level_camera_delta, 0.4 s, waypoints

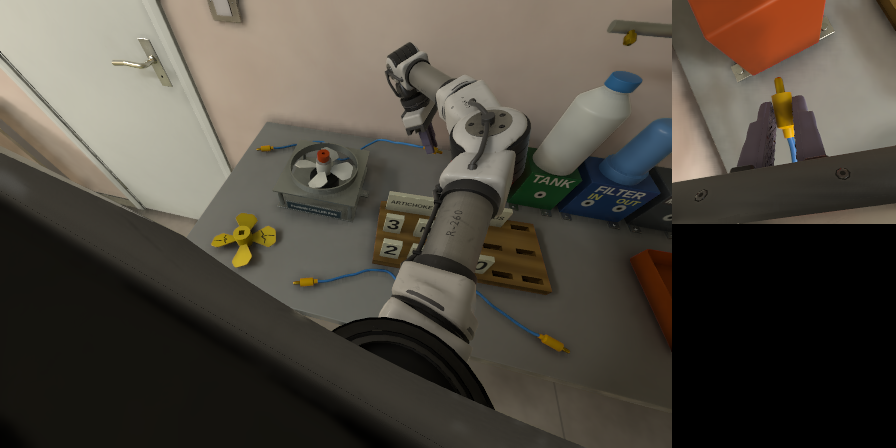R 263 469 596, 48 84 -26, -48 1 -88, 16. Base. Camera 557, 0 81 58, 100 0 0

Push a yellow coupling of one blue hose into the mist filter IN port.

R523424458499474500484 B500500500
